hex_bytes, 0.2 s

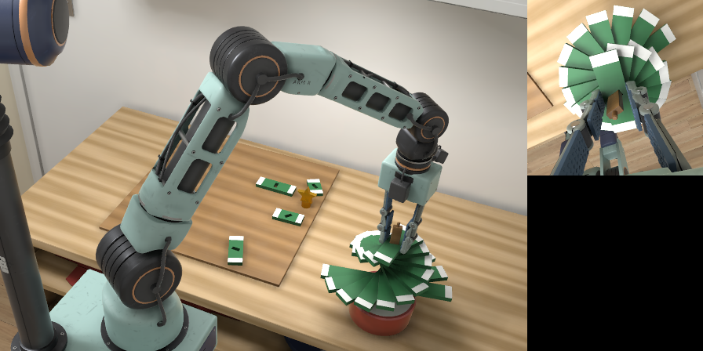R 295 882 951, 0 100 0, 82 0 -57, 33. Base. Camera 1105, 2 61 79, 100 -4 0

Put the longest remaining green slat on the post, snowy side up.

7FD801804800800800B0A800800800
